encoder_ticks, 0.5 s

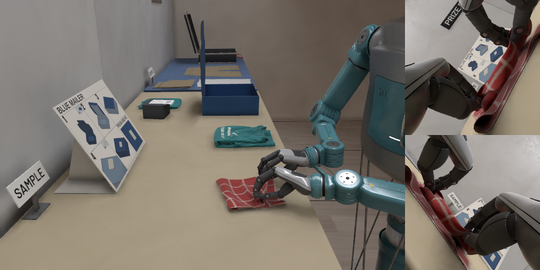R joints 29 21 -77 101 -61 -72 79, 481 -42 28, 76 -11 -64, 65 21 73, 0, tips 17 45 121, 21 58 125, 4 57 124. L joints 9 17 -35 101 -50 -17 48, 525 70 27, 76 -11 -64, -53 47 -70, 0, tips 17 -45 122, 16 -58 125, 4 -53 124. Torso joints 297. Base. Camera 750 882 503, -8 -94 -34, -100 9 -2
2378,2282,1175,3197,1351,1228,2951,0,17,45,121,21,58,125,4,57,124,2153,2245,1645,3194,1476,1859,2598,0,17,-45,122,16,-58,125,4,-53,124,297,0,0,2048

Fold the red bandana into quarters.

2381,2306,1163,3221,1361,1243,2916,0,19,63,112,20,40,117,5,49,120,2068,2205,1693,3243,1422,1871,2616,0,19,-65,111,20,-38,117,5,-47,121,297,0,0,2048
